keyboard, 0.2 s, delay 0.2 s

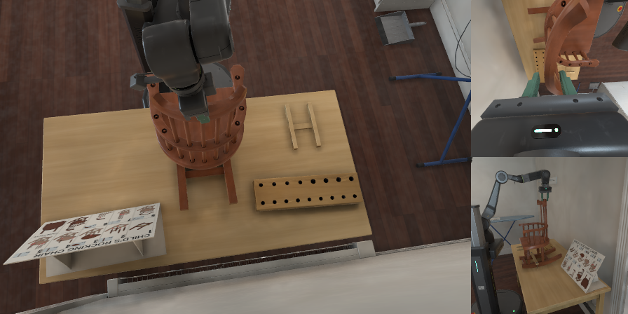R -24 673 330, 20 98 3, -17 0 99, 41. Base. Camera 1303, 7 95 31, 100 -7 0

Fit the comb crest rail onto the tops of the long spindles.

> a3 r13 w17 z46
